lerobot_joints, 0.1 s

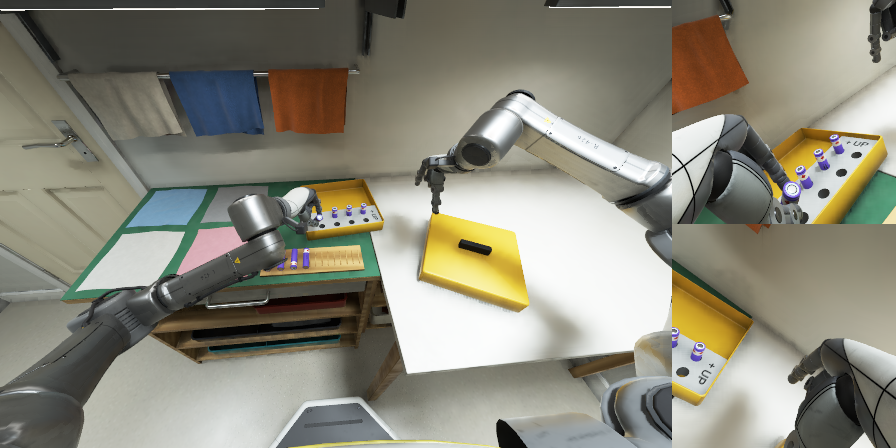R joints 53 70 -36 109 -118 79 -134, 612 -284 177, 0 0 -100, 100 0 0, 74, tips 9 -10 133, 17 112 134, 7 47 80, -11 44 71. L joints 38 35 -49 127 14 -70 61, 601 18 121, 26 -33 -91, -88 31 -36, 6, tips 16 -34 134, 17 -64 135, 7 -47 71, -11 -45 64. Torso joints 663. Base. Head -4 45. Camera 136 -6 564, 70 -4 -71, -6 -100 0
{"right_j1.pos": 52.8, "right_j2.pos": 70.5, "right_j3.pos": -35.9, "right_j4.pos": 109.3, "right_j5.pos": -118.0, "right_j6.pos": 79.2, "right_j7.pos": -134.1, "right_grip.pos": 71, "right_thumb_x.pos": 8.7, "right_thumb_y.pos": -10.1, "right_thumb_z.pos": 133.0, "right_index_x.pos": 16.6, "right_index_y.pos": 112.3, "right_index_z.pos": 133.9, "right_middle_x.pos": 6.6, "right_middle_y.pos": 47.2, "right_middle_z.pos": 80.5, "right_ring_x.pos": -10.8, "right_ring_y.pos": 43.7, "right_ring_z.pos": 71.4, "left_j1.pos": 38.2, "left_j2.pos": 35.1, "left_j3.pos": -49.3, "left_j4.pos": 127.1, "left_j5.pos": 14.3, "left_j6.pos": -69.8, "left_j7.pos": 61.1, "left_grip.pos": 6, "left_thumb_x.pos": 15.9, "left_thumb_y.pos": -33.9, "left_thumb_z.pos": 133.7, "left_index_x.pos": 17.0, "left_index_y.pos": -64.2, "left_index_z.pos": 135.3, "left_middle_x.pos": 7.0, "left_middle_y.pos": -47.5, "left_middle_z.pos": 71.3, "left_ring_x.pos": -10.8, "left_ring_y.pos": -44.6, "left_ring_z.pos": 63.5, "t1.pos": 663.1, "forward.pos": 0.0, "left.pos": 0.0, "turn_left.pos": 0.0, "pan.pos": -3.7, "tilt.pos": 45.3}

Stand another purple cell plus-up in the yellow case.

{"right_j1.pos": 52.8, "right_j2.pos": 70.5, "right_j3.pos": -35.9, "right_j4.pos": 109.3, "right_j5.pos": -118.0, "right_j6.pos": 79.2, "right_j7.pos": -134.1, "right_grip.pos": 71, "right_thumb_x.pos": 8.8, "right_thumb_y.pos": -9.9, "right_thumb_z.pos": 133.1, "right_index_x.pos": 16.6, "right_index_y.pos": 112.3, "right_index_z.pos": 133.8, "right_middle_x.pos": 6.2, "right_middle_y.pos": 46.9, "right_middle_z.pos": 80.6, "right_ring_x.pos": -10.9, "right_ring_y.pos": 43.3, "right_ring_z.pos": 71.8, "left_j1.pos": 37.0, "left_j2.pos": 32.2, "left_j3.pos": -46.1, "left_j4.pos": 125.2, "left_j5.pos": 14.3, "left_j6.pos": -71.5, "left_j7.pos": 66.5, "left_grip.pos": 0, "left_thumb_x.pos": 16.9, "left_thumb_y.pos": -41.4, "left_thumb_z.pos": 132.2, "left_index_x.pos": 17.9, "left_index_y.pos": -58.0, "left_index_z.pos": 133.6, "left_middle_x.pos": 6.9, "left_middle_y.pos": -47.4, "left_middle_z.pos": 71.1, "left_ring_x.pos": -10.8, "left_ring_y.pos": -45.6, "left_ring_z.pos": 62.5, "t1.pos": 663.1, "forward.pos": 0.0, "left.pos": 0.0, "turn_left.pos": 0.0, "pan.pos": -3.7, "tilt.pos": 45.3}
